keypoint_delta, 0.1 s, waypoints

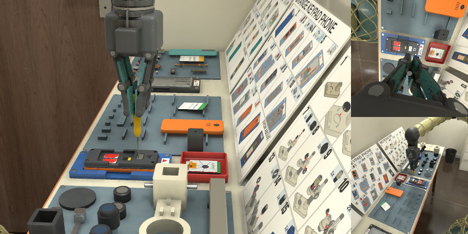R -65 271 702, -1 100 0, 98 1 -19, 6. Base. Camera 404, 0 39 92, 100 0 0

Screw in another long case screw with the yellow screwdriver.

R473499500508499487492499516 B500500500
